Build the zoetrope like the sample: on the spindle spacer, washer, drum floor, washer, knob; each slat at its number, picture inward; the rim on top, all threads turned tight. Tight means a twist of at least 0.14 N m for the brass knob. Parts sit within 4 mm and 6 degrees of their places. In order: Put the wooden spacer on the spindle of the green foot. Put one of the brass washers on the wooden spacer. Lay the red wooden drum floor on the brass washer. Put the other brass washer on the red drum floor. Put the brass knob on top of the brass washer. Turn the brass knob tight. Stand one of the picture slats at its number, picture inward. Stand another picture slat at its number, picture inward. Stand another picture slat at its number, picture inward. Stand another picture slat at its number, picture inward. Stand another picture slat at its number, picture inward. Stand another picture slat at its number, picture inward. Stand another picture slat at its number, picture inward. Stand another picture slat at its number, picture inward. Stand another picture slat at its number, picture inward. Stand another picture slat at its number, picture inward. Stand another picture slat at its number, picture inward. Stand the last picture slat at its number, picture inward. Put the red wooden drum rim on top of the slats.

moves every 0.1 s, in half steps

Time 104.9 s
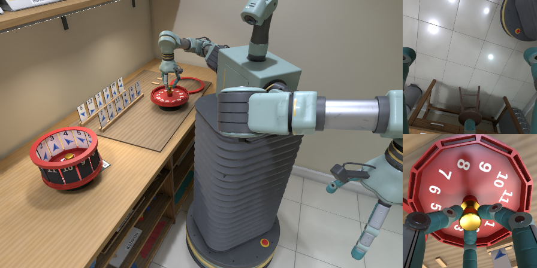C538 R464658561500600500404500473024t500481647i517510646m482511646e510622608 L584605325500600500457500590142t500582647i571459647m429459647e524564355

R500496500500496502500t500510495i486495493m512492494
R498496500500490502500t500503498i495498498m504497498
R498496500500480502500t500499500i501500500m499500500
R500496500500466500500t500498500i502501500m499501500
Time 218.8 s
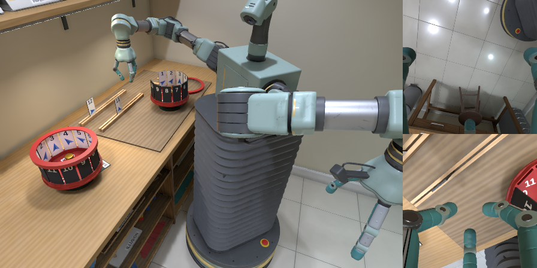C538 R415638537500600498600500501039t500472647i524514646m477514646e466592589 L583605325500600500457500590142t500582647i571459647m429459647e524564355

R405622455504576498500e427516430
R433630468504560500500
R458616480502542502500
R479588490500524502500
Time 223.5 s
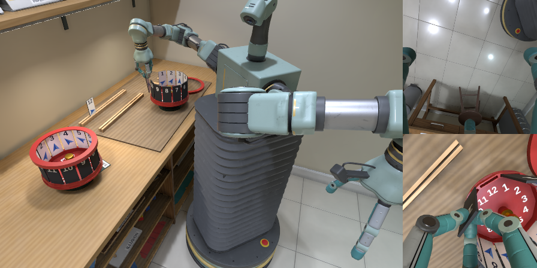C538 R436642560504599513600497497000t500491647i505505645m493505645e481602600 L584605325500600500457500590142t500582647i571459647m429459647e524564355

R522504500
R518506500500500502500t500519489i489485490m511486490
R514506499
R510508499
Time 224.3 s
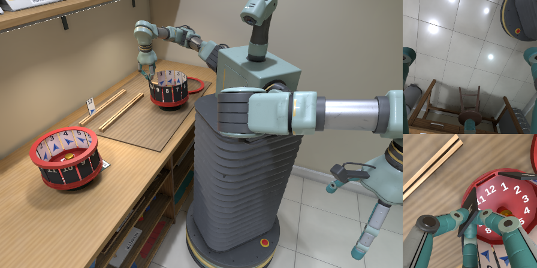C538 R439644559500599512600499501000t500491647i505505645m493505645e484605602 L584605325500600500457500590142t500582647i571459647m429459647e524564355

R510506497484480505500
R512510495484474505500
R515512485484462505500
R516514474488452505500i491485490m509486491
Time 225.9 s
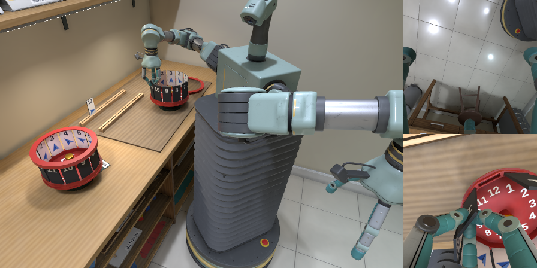C538 R443648550495600498586505551000t500490647i505504645m493504645e488609604 L584605325500600500457500590142t500582647i571459647m429459647e524564355

hold
Rt500521487i493485492m507486493
hold
Rt500515491i494490495m506492495
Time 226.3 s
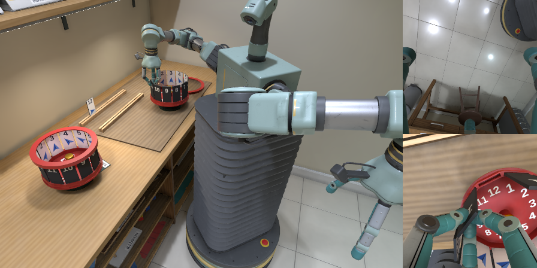C538 R443648550495600498586505551000t500490647i505504645m493504645e488609604 L584605325500600500457500590142t500582647i571459647m429459647e524564355

R502500502t500505498i499497499m502497499
Rt500499500i501500500m499500500
R502498502t500498500i502501500m498501500
R502492500t500497499i503501499m497501499
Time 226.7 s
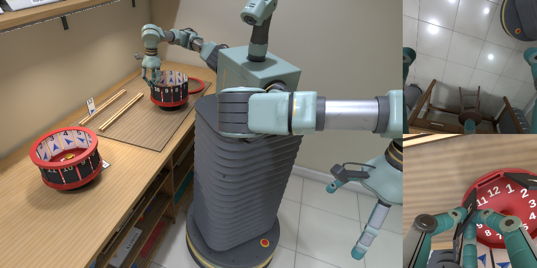C538 R443648550495600498586505551005t500487648i507505645m492505645e488609604 L584605325500600500457500590142t500582647i571459647m429459647e524564355

R502482500t500496499i504502500m496502500
R502466500t500487499i513507501m487507501
R502440500t500487499i515508501m487508501
R494422497500502500500t500491500i512506501
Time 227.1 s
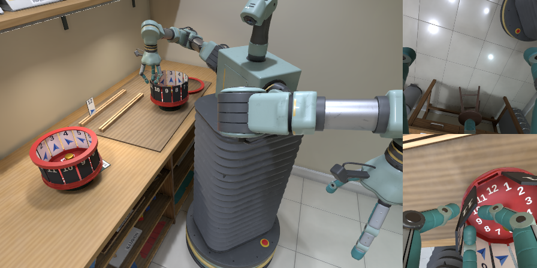C538 R443643550495600498586505551032t500474646i519512646m480512646e487608603 L584605325500600500457500590142t500582647i571459647m429459647e524564355

R475420490500510500500m495503501
R448432481500520500500m497501501
R413456470500530498500
R382476461500542496500e416430444
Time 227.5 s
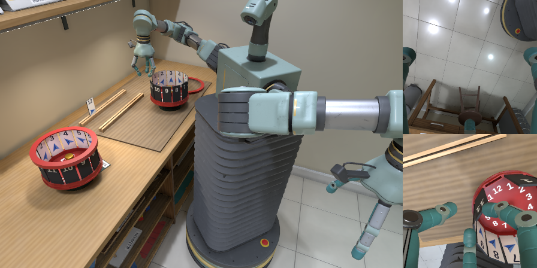C538 R434633547496600499591505541038t500472647i523514646m477513647e480600600 L584605325500600500457500590142t500582647i571459647m429459647e524564355

R357490453500550496500i501500500e407424428
R343494448500556498500
R336496445500558498500
R334496445500558500500
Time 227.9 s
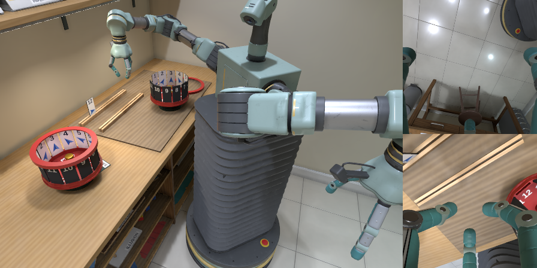C538 R409632539498600500599502513039t500472647i524514646m476513647e464589587 L584605325500600500457500590142t500582647i571459647m429459647e524564355

R336498445500558500500
R340498447500556500500
R357500451500550500500
R371502456500546500500
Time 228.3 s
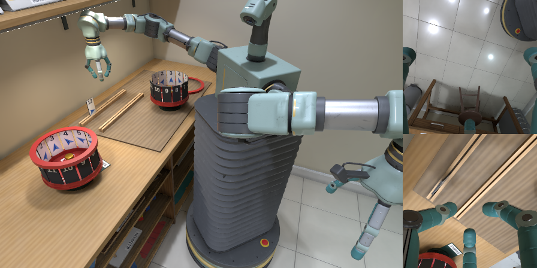C538 R385632531500600500599500483039t500472647i524514646m476513647e449583566 L584605325500600500457500590142t500582647i571459647m429459647e524564355

R394514464500538502500
R419534471500530502500
R444566483500520502500
R469602493
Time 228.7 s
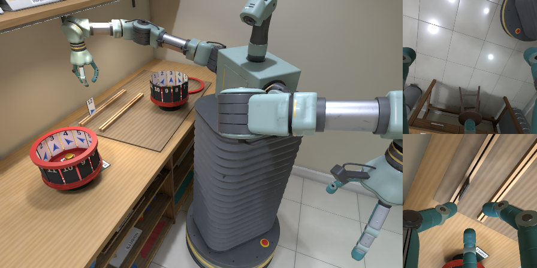C538 R372639527500600500595500468039t500472647i524514646m476513647e440585548 L584605325500600500457500590142t500582647i571459647m429459647e524564355

R488624499
R496626500
R502608502
R502580500
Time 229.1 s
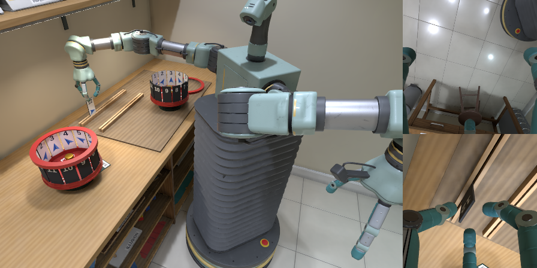C538 R370656527500600500594500467039t500472647i524514646m476513647e438596548 L584605325500600500457500590142t500582647i571459647m429459647e524564355

R504550500
hold
hold
hold
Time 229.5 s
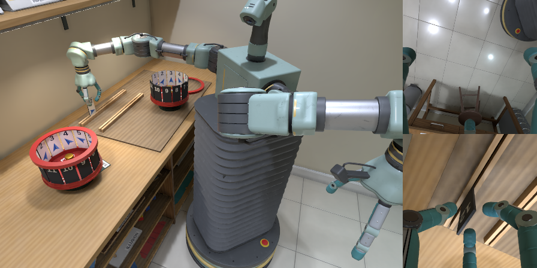C538 R370663527500600500594501467039t500472647i524514646m476513647e438600548 L584605325500600500457500590142t500582647i571459647m429459647e524564355

hold
R500500502t500505500i497498500m504498500
R500502500t500506500i496498500m505498500
R500502500t500506500i496498500m505498500
Rt500506500i496498500m505497500
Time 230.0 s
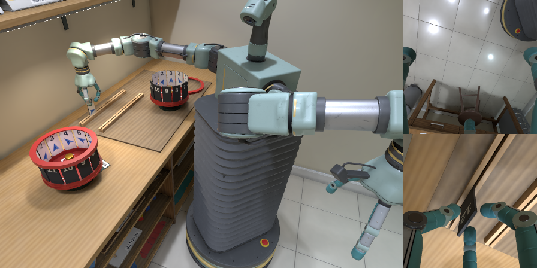C538 R370663527500600500594500467030t500478647i521512646m480512647e438600548 L584605325500600500457500590142t500582647i571459647m429459647e524564355

Rt500506500i496498500m505497500
Rt500506500i496498500m505497500
Rt500506500i496498500m505497500
Rt500506500i496498500m505497500
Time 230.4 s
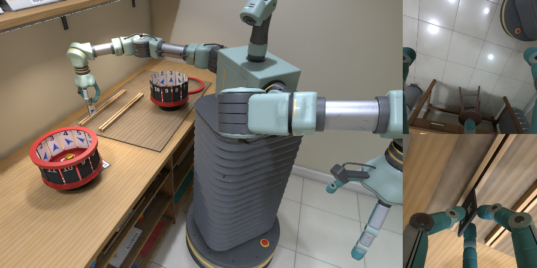C538 R370663527500600500594501467017t500486647i516510647m486508647e438600548 L584605325500600500457500590142t500582647i571459647m429459647e524564355

Rt500506500i496497500m505497500
Rt500506500i496497500m505497500
R502496500t500501499i496497500m501499499
R502492502i495497500
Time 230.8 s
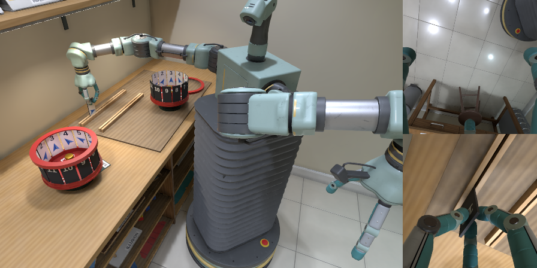C538 R370663527499600500594501467009t500490648i512507647m490507648e438600548 L584605325500600500457500590142t500582647i571459647m429459647e524564355

R502484502i495497500
R504472502500500498500t500502499i499499499m501498499
R513450505500498498500t500509496i493495495m509494495
R523428510502496498500t500514493i486491490m516490490
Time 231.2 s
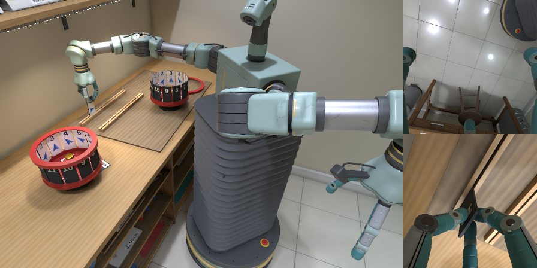C538 R370660527500600500594500467005t500489647i509506646m491506646e438598547 L584605325500600500457500590142t500582647i571459647m429459647e524564355

R546412522502492498500t500518490i482488487m519488487
R570408536504490496500i485489489m514489490
R599420551505486493500
R622436563507484493500t500516491i484489488m515489489
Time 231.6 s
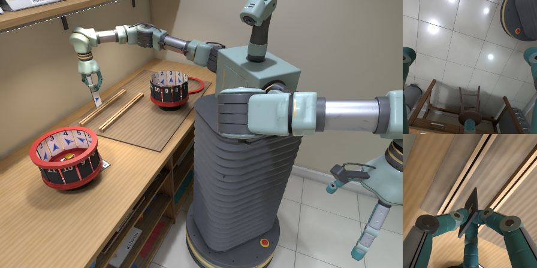C538 R379647531502600502596499472001t500491646i506505645m495505645e443590558 L584605325500600500457500590142t500582647i571459647m429459647e524564355

R637460570507482491500
R645478573505482491500
R650490574505482491500
R650496576505482491500
